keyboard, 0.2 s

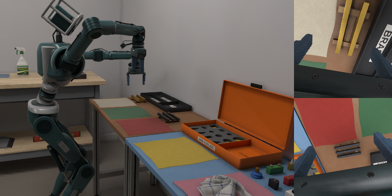R -47 217 1639, 0 100 0, -39 0 92, 110. L -70 392 2161, 1 100 0, 93 -1 38, 110. Base. Camera 526, 1 23 97, 100 -3 0

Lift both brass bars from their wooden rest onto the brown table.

L> d10 f25 w1 e1 x32
